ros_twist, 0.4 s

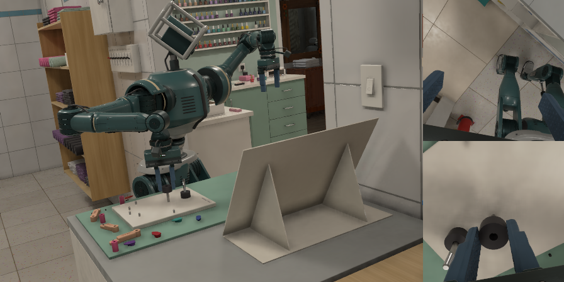R 313 -440 75, 0 0 -100, -71 -71 0, 30. L 307 281 278, 0 0 -100, 0 -100 0, 110. Base. Camera 1290 -1471 529, -59 78 -22, 81 58 -11

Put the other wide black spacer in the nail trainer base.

right_twist: {linear: {x: 0.002, y: 0.001, z: -0.066}, angular: {x: 0.00, y: 0.00, z: 0.00}}
right_gripper: {position: 0.000}
left_twist: {linear: {x: 0.000, y: 0.000, z: 0.000}, angular: {x: 0.00, y: 0.00, z: 0.00}}
left_gripper: {position: 0.110}
cmd_vel: {linear: {x: 0.000, y: 0.000}, angular: {z: 0.000}}
